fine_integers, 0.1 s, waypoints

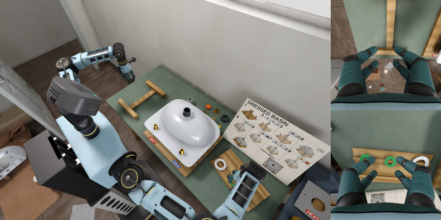R 429 -509 105, -1 0 -100, 12 99 0, 43, tips 19 -30 132, 19 29 131, -19 29 132, -19 -29 132. L 414 370 250, 0 0 -100, 2 -100 0, 35, tips 19 25 131, 19 -25 131, -19 -25 131, -19 25 131. Base. Camera 91 -445 1013, 35 47 -81, 74 -67 -7
42906,-50929,10474,-1867,-31241,21,4277,1900,-2979,13154,1857,2918,13137,-1857,2924,13153,-1857,-2889,13152,41428,36983,24960,31404,263,20,3452,1860,2541,13120,1857,-2531,13144,-1857,-2501,13072,-1857,2458,13107,0,0,0

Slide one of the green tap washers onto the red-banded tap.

46077,-49397,6309,-3439,-31229,51,4235,1897,-3001,13157,1857,2948,13136,-1857,2954,13152,-1857,-2916,13150,41411,36980,24964,31429,251,52,3450,1861,2538,13117,1857,-2535,13142,-1857,-2539,13161,-1857,2503,13137,-30,-75,2
